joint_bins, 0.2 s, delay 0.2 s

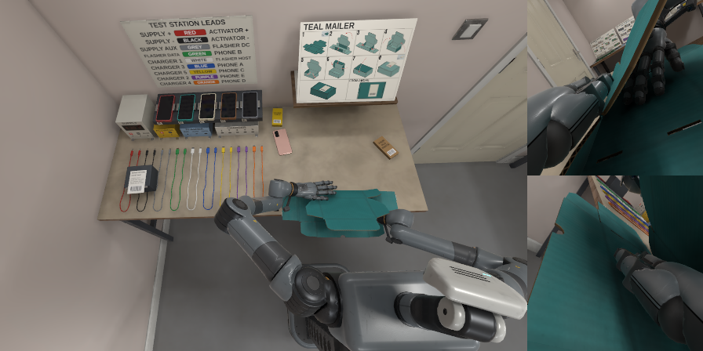R joints 8 63 -59 124 42 -19 -8, 384 -81 783, 13 23 -96, 39 88 27, 29, tips 58 103 74, 33 143 96, 6 154 100, -22 144 98. L joints 70 60 -120 94 27 35 40, 473 89 818, -7 -43 -90, -19 89 -41, 27, tips 55 -104 74, 33 -142 96, 6 -153 102, -22 -144 97. Torso joints 687. Base. Camera 100 300 1940, 41 2 -91, -2 -100 -3

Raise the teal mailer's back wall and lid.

127 132 129 132 129 128 129 34 128 128 128 128 128 128 128 127 129 128 128 128 141 123 124 116 126 137 144 80 128 128 129 128 128 128 128 128 128 128 128 128 128 128 128 128
